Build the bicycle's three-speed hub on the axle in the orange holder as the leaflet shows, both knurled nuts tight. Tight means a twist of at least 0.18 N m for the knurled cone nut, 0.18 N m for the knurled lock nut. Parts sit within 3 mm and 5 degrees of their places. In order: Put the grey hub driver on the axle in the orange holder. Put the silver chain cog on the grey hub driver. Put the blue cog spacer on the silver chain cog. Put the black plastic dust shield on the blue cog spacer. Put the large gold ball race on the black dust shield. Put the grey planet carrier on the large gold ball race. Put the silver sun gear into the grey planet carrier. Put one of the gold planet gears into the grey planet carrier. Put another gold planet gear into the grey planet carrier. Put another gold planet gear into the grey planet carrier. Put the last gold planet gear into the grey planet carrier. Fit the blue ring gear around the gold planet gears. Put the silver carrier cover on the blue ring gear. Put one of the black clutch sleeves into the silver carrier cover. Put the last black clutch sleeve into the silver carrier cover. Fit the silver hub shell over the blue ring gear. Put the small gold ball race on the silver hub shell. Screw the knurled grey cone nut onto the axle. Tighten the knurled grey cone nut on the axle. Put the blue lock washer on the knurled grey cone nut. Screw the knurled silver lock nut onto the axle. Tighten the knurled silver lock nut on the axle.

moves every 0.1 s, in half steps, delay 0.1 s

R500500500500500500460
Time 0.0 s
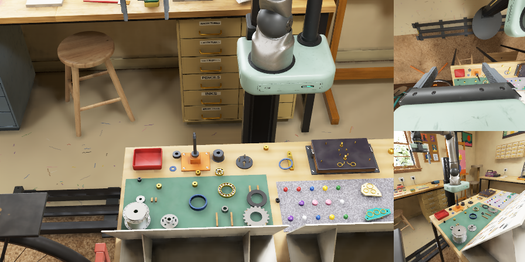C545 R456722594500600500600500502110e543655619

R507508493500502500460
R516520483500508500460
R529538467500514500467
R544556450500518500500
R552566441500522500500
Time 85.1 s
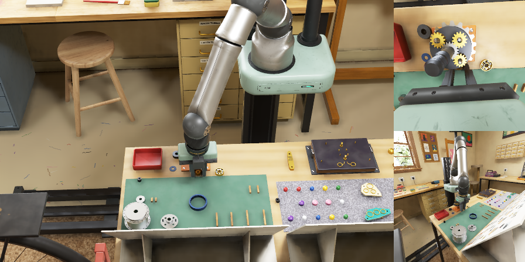C545 R492813518499600509600500507023e529687561

hold
R500500500500500500485
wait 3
R500500500500500500496
hold
hold
R500482500
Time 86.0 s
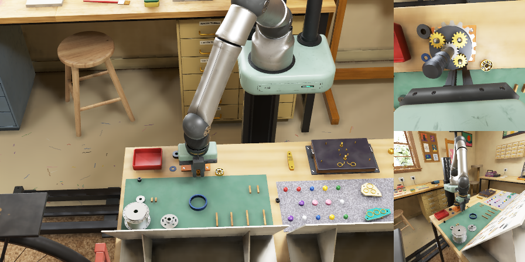C545 R492813518499600509600500507012e529687561

R500458500
R498430502
R498408502500504500500
R499400504500530500500
R497404507500558500500
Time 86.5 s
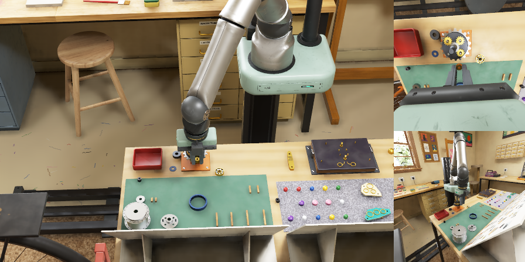C545 R492796519500600508600500502012e532679567

R494418511500572500500
R490434518500576498500
R483458527500568498500
R477482534500556500500
R482498531502540500500
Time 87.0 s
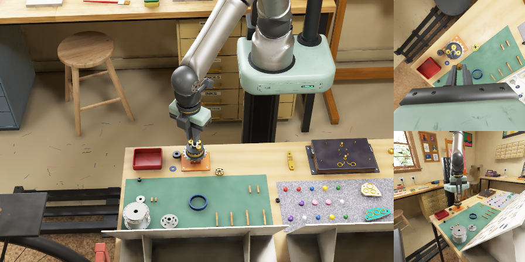C545 R489778524505600506581500441012e538671576

R488504522502524498500
R492506509500510500500
R497502504
R502500500500500500500
hold
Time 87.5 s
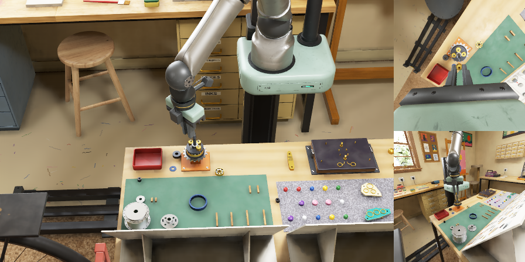C545 R486778528506600506570500429012e537670577

hold
hold
R500516500
R500534500
R500548500
R500554500
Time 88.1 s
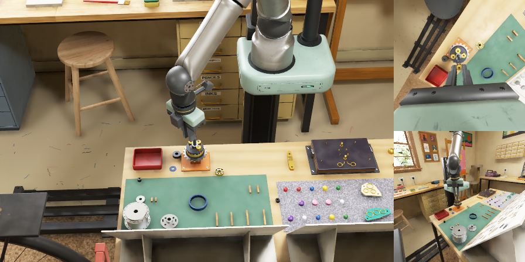C545 R486784528506600506570500429012e536672575

R500548500
R500534500
R500524502
R500520500
R500514500
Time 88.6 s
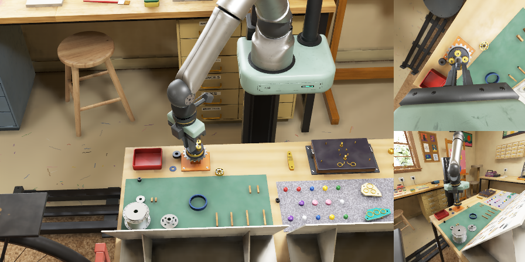C545 R486794528506600506570500429012e534676571

R500508500
hold
hold
R500502500500500500510
R500502500500500500507
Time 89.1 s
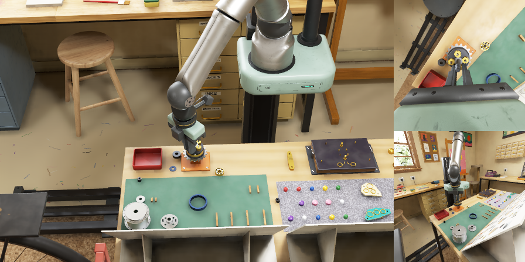C545 R486796528506600506570500429015e533677570

hold
hold
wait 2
R500480500
R500456498
R503436486500496500500e521480516
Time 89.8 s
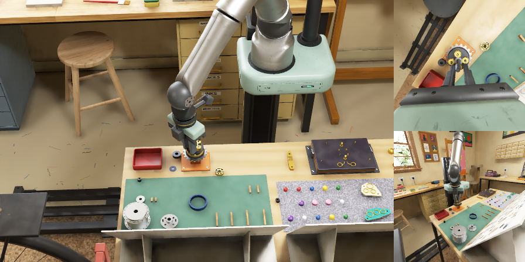C545 R486794528506600506570500429019e533676570

R504432468500488500500
R509470443498462502500
R511516425494438501540
R511544412494430501540
R512550409494430501526
